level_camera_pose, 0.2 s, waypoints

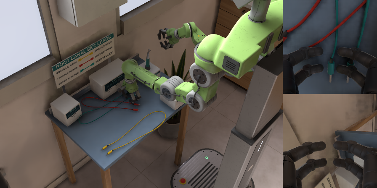R 128 1254 1637, -56 67 49, 30 72 -63, 12, tips 18 -14 131, 18 14 131, -18 14 131, -18 -14 131. L -57 1441 1326, 0 100 1, -64 -1 77, 24, tips 18 20 131, 18 -20 131, -18 -20 131, -18 20 130. Base. Camera 1445, 0 73 69, 100 0 0
R532814659444567549530572437012t500500500i500500500m500500500r500500500 L486860582500600501436499577024t500500500i500500500m500500500r500500500 B500500500

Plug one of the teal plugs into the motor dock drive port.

L487862580500600500436500577012t500495496i500511495m500511495r500489496
